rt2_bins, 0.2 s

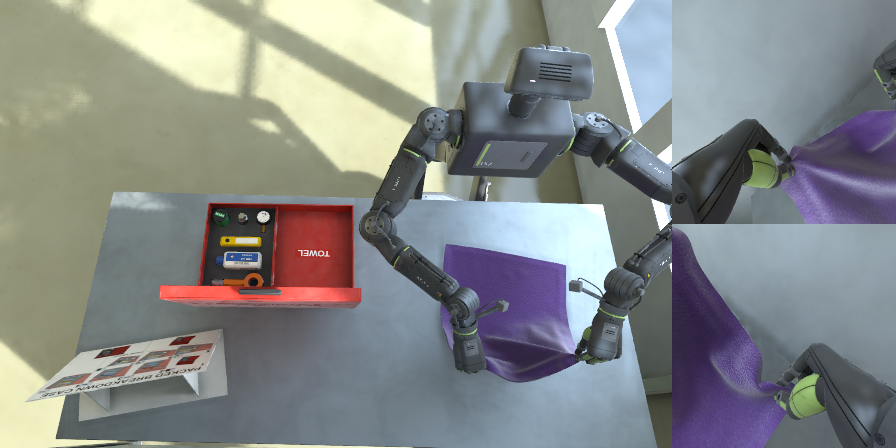R 644 -94 961, 12 11 -99, 96 22 14, 0, tips 14 36 123, 17 51 126, 6 45 63, -10 43 56, -22 42 51. L 625 160 1058, 23 -5 -97, -95 21 -24, 0, tips 15 -38 125, 16 -54 126, 7 -45 63, -10 -43 56, -22 -42 51. Base. Camera 812 -476 2278, -40 0 -92, -3 100 2

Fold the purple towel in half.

0 117 122 150 129 126 134 253 128 128 128 128 128 128 128 128 128 128 128 128 128 128 128 119 131 138 125 133 120 255 128 128 128 128 128 128 128 128 128 128 128 128 128 128 128 128 128 128
